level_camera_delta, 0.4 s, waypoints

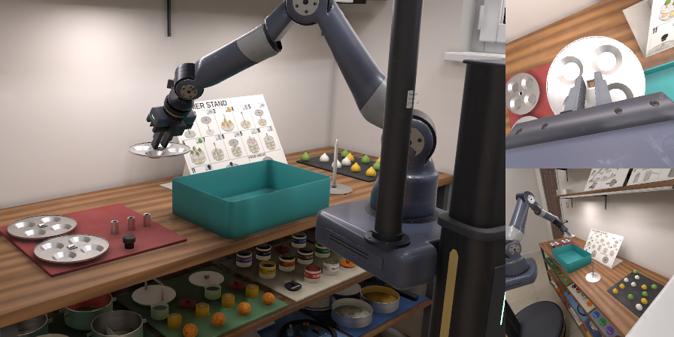R -234 339 1514, -39 79 48, 78 1 63, 17. Base. Camera 543, 1 26 97, 100 -3 0

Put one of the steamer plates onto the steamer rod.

R500500499500500500483 B509407500
